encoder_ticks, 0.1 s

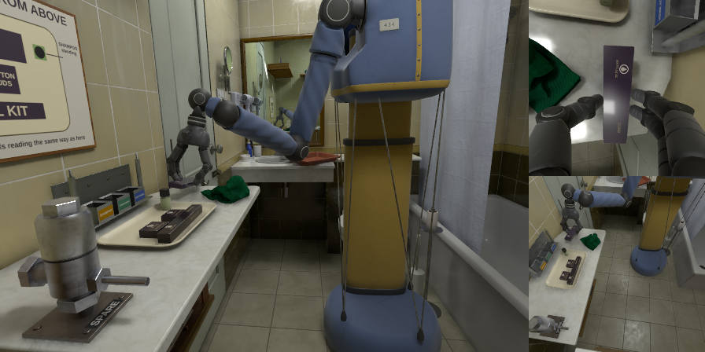R joints -4 15 41 111 38 -107 19, 442 -771 52, 15 -20 -97, -10 -98 19, 42, tips 0 -33 176, 15 31 178, -15 32 178. Torso joints 941. Base. Camera 1367 -398 254, -97 -12 -21, -11 99 -4
2005,2220,2516,3314,2482,830,2269,42,0,-33,176,15,31,178,-15,32,178,941,0,0,2048

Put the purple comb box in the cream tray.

1950,2177,2467,3407,2499,928,2313,27,0,-29,175,15,29,178,-15,28,177,941,0,0,2048
